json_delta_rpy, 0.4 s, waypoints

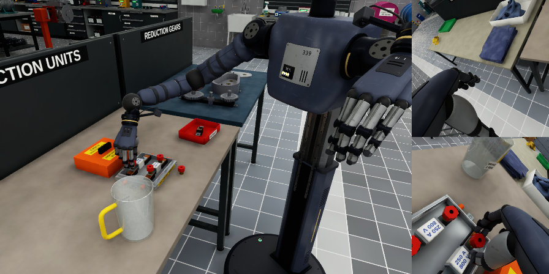R 566 -330 62, -1 -1 -100, 65 76 -1, 32, tips 15 23 125, 24 70 126, 6 70 126, -10 40 66, -21 39 60. L 438 370 447, 0 0 -100, -100 0 0, 96, tips 15 12 123, 21 -106 124, 4 -106 125, -13 -107 122, -28 -104 102. Base. Camera 864 549 659, -51 -71 -48, -82 58 2

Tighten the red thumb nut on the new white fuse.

{"right": {"position": {"x": 1.1, "y": 1.0, "z": 0.5}, "rotation": {"roll": 0.2, "pitch": -0.2, "yaw": 47.0}, "grip": 0.27, "thumb": {"thumb_x": 0.0, "thumb_y": 4.0, "thumb_z": 0.0}, "index": {"index_x": 0.0, "index_y": -5.5, "index_z": 0.0}, "middle": {"middle_x": 0.0, "middle_y": -4.5, "middle_z": 0.0}, "ring": {"ring_x": -0.1, "ring_y": 0.1, "ring_z": 0.0}, "little": {"little_x": 0.3, "little_y": -0.1, "little_z": 0.0}}, "left": {"position": {"x": 0.3, "y": 1.4, "z": -0.3}}, "base": {"forward": -0.1, "left": -0.1, "turn_left": 0.0}}
